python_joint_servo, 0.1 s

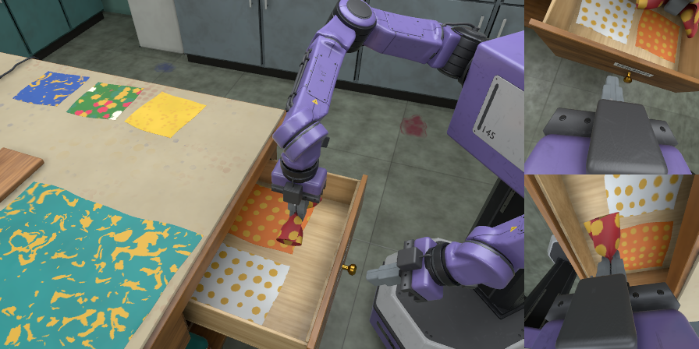R joints 112 21 66 77 84 97 156, 567 -90 861, -1 -1 -100, 71 -71 0, 6. L joints 150 12 15 128 -55 17 13, 493 88 828, 49 -50 -71, -63 -77 10, 0. Torso joints 605. Camera 816 384 1510, -24 -66 -71, -92 39 -4
right.servo_j([1.950, 0.368, 1.160, 1.348, 1.463, 1.697, 2.715])
right.gripper.move(0.006)
left.servo_j([2.624, 0.218, 0.258, 2.240, -0.955, 0.293, 0.233])
left.gripper.move(0.000)
torso.move(0.605)

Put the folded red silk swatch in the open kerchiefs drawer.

right.servo_j([1.829, 0.343, 1.151, 1.349, 1.427, 1.570, 2.806])
right.gripper.move(0.005)
left.servo_j([2.461, 0.085, 0.170, 2.215, -0.964, 0.712, -0.081])
